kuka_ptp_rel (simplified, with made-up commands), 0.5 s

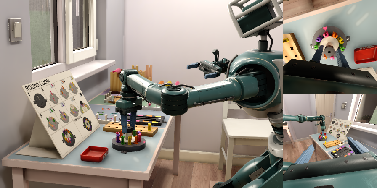R joints -20 42 46 136 -57 64 -57, 327 -253 989, 51 86 -7, 83 -47 28, 110. L joints 80 44 -76 90 -97 96 -155, 509 235 814, 0 0 -100, 33 94 0, 42. Torso joints 253. Base. Camera 20 1576 1259, 30 -93 -21, -95 -32 2

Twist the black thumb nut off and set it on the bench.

L: PTP_REL {A1 0.00, A2 0.01, A3 -0.02, A4 0.01, A5 0.00, A6 -0.01, A7 -1.70}
L: GRIP(22.9)
